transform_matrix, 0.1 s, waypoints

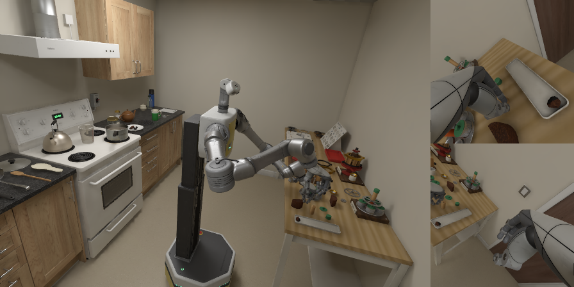R 588 -388 1243, 0 0 -100, 96 30 0, 33, tips 15 26 134, 25 75 135, 7 75 135, -11 43 71. L 659 13 938, -2 1 -100, -100 9 2, 0, tips 17 -40 134, 18 -57 136, 6 -47 80, -11 -43 71. Base. Camera 360 -1341 1772, -22 90 -37, 96 27 9
right matrix: -0.296 0.955 -0.002 0.588 0.955 0.296 -0.001 -0.388 -0.001 -0.002 -1.000 1.243; gripper: 0.033; thumb: 0.015 0.026 0.134; index: 0.025 0.075 0.135; middle: 0.007 0.075 0.135; ring: -0.011 0.043 0.071
left matrix: -0.085 -0.996 -0.018 0.659 -0.996 0.085 0.012 0.013 -0.010 0.019 -1.000 0.938; gripper: 0.000; thumb: 0.017 -0.040 0.134; index: 0.018 -0.057 0.136; middle: 0.006 -0.047 0.080; ring: -0.011 -0.043 0.071
base: 0.000 0.000 0.000

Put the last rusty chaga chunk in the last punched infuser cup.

right matrix: -0.296 0.955 -0.002 0.588 0.955 0.296 -0.001 -0.389 -0.001 -0.002 -1.000 1.243; thumb: 0.014 0.026 0.134
left matrix: -0.246 -0.968 -0.050 0.645 -0.969 0.245 0.026 -0.012 -0.013 0.054 -0.998 0.928; gripper: 0.021; thumb: 0.014 -0.024 0.134; index: 0.016 -0.077 0.136; ring: -0.011 -0.043 0.072
base: 0.000 0.000 -0.001
